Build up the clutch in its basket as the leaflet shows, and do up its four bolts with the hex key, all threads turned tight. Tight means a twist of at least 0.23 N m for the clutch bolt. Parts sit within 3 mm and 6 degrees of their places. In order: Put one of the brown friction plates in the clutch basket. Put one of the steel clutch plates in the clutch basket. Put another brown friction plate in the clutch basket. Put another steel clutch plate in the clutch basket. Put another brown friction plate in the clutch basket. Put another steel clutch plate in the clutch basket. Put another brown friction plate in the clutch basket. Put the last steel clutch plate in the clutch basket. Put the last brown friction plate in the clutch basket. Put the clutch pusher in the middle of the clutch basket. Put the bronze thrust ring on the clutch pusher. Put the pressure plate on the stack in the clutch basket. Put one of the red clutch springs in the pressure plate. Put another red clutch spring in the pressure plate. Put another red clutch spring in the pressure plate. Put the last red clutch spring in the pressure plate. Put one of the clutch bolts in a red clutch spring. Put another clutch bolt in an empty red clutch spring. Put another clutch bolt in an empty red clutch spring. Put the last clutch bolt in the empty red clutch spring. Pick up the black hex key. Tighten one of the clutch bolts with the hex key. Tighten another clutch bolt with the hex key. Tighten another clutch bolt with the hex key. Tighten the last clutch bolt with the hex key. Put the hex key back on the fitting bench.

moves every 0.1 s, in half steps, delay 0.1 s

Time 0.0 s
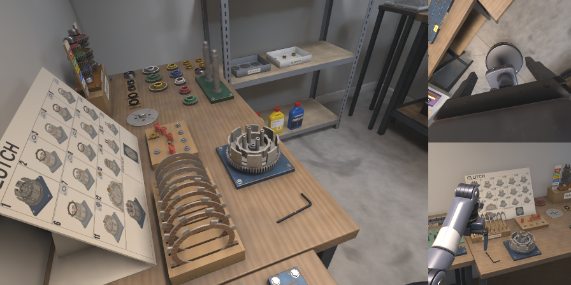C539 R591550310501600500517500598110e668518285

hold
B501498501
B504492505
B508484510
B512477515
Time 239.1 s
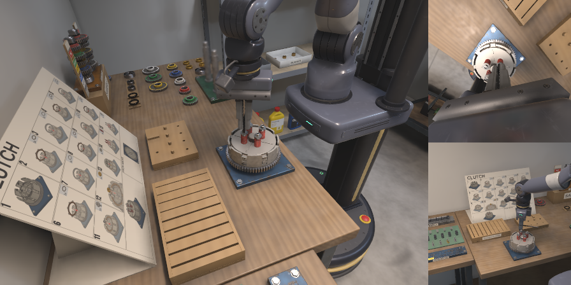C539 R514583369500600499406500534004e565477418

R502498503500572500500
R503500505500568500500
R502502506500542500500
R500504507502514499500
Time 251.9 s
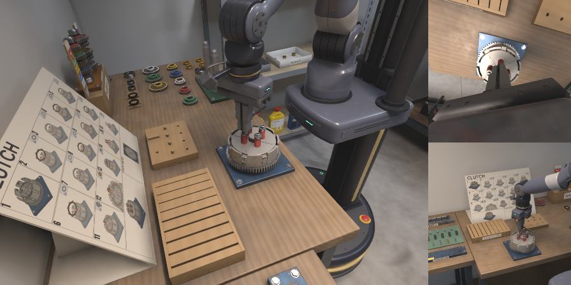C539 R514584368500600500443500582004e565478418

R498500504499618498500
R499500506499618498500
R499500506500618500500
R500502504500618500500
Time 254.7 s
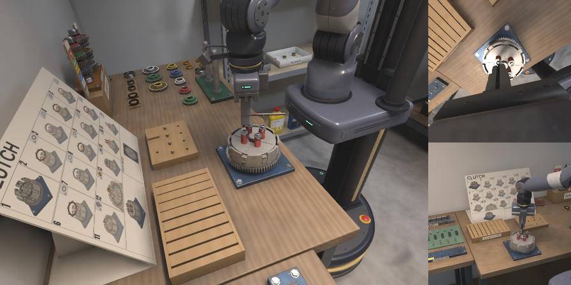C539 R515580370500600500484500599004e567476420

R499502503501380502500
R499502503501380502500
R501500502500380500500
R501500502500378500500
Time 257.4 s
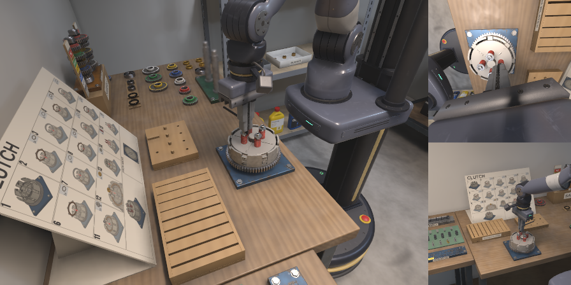C539 R515584369500600500406500465004e565477418

R497502499499618498500
R497502499499618498500
R496502500499618498500
R497502502500618500500
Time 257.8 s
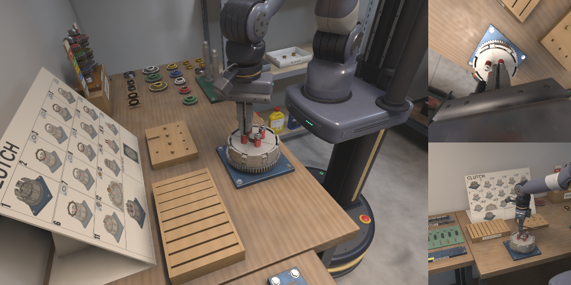C539 R515584368500600500413500549004e565478418

R497502502500620500500
R498502504500618500500
R496502505499618498500
R497502507499620498500
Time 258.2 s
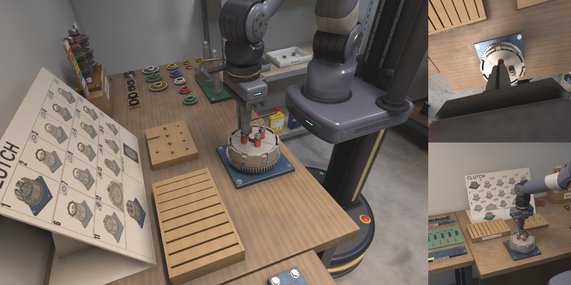C539 R514584369500600500483500599004e565478418

R499502506500620500500
R500502504500618500500
R502502506499618498500
R502502506499618498500
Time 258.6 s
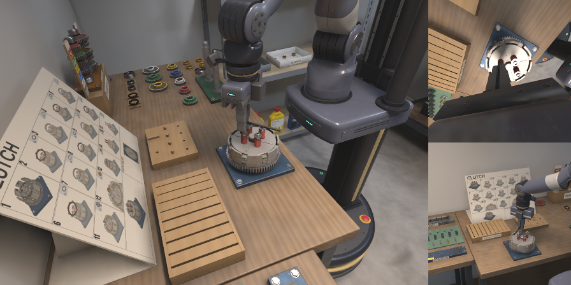C539 R514584369500600500565500576004e565477418

R503502508499620498500
R503502505500620500500
R503502505500618500500
R504502502499618498500
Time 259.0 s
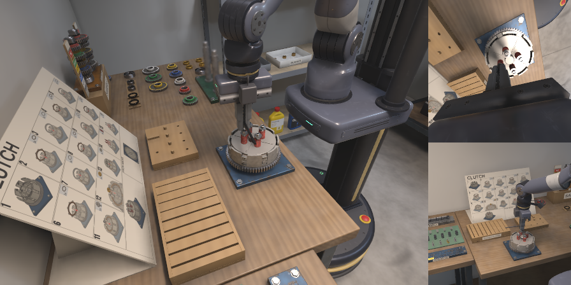C539 R514584370500600500600500497004e565477419

R504502502499610498500
R504502502500570500500
R502502503500526500500
hold
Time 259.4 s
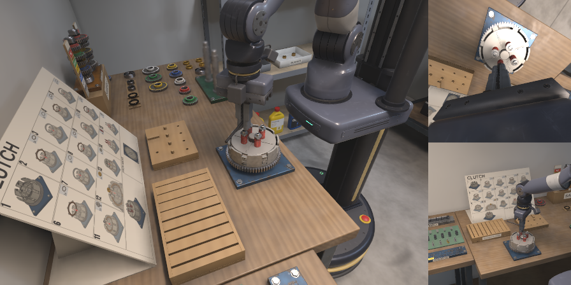C539 R514584370500600500585500447004e565477419

R501502502
R501500502500492500500
R501484502500460500500
R498466501500422500500
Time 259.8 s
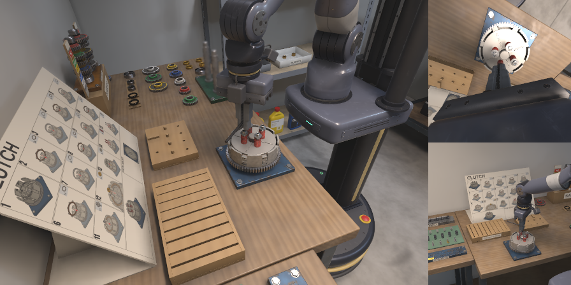C539 R515583370500600500590500457004e566477419

R503472501500396500500
R507490500500384500500
R506502501501380502500
R501502502501382502500
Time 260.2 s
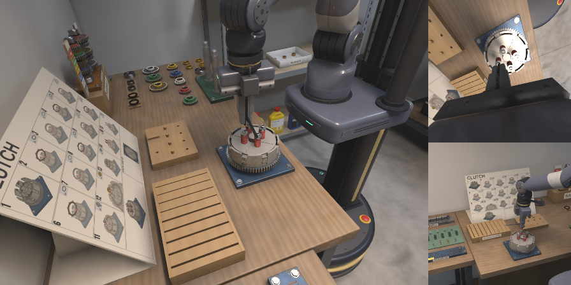C539 R515580370500600500593500537004e567476420

R501500502500380500500
R501500502500380500500
R501502502500378500500
R501502502500380500500
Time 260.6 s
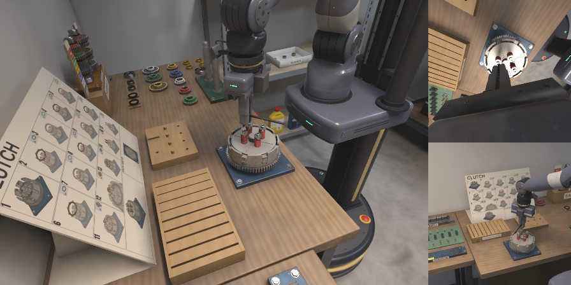C539 R515580370500600500529500596004e567476420

R498500501500380500500
R499500503500380500500
R501502502500380500500
R501502502501382502500
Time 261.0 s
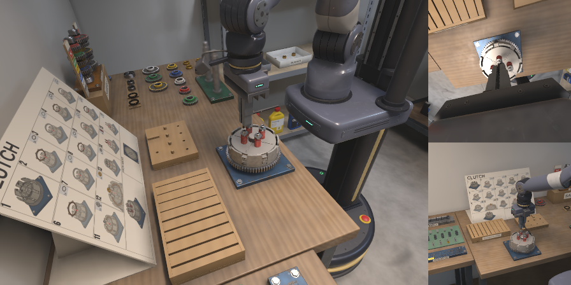C539 R515580370501600500443500582004e567476420

R501502502501380502500
R501500502500380500500
R499500503500380500500
R499500503500380500500
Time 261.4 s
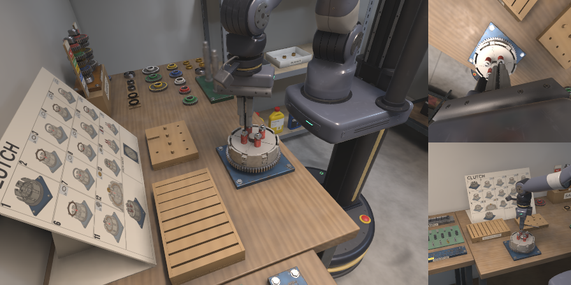C539 R515581370500600500400500506004e567476420

R501502502500380500500
R501502502498380501500
R501500502499380503500
R499500503499378503500
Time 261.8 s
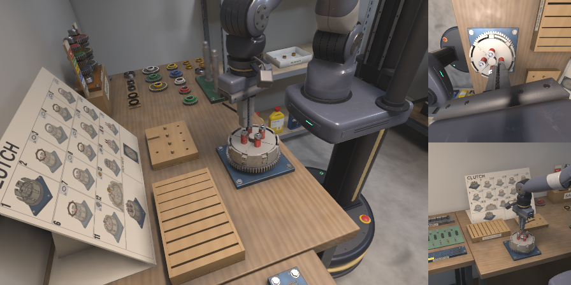C539 R515581370500600500433500426004e567476420

R501504502501378502500
R501506502500390500500
R501510502500430500500
R499512503500474500500
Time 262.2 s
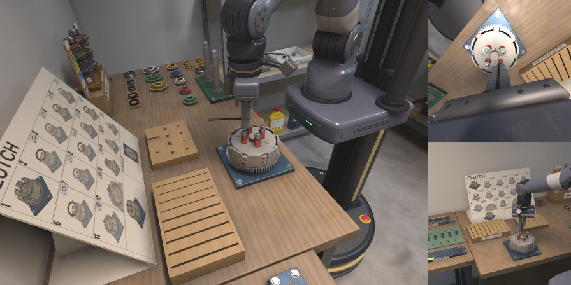C539 R515583370500600500501500400004e566477419

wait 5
R501502502
hold
hold
R500502500500548500500
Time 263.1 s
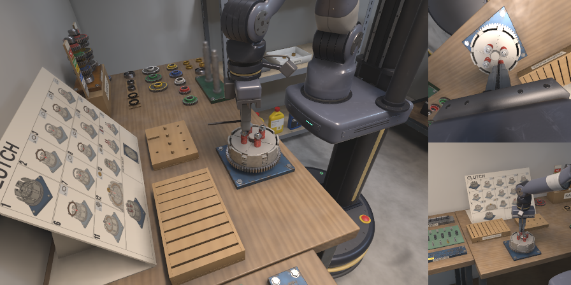C539 R515584370500600500503500400004e566477419

R502502499500598500500
R501502497499618498500
R501502497499620498500
R499502498500620500500
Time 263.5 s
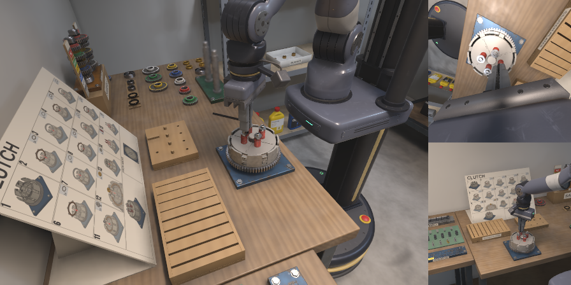C539 R515584369500600500431500427004e565477418

R499502498500620500500
R499502498499620498500
R497502499499620498500
R497504499500620500500
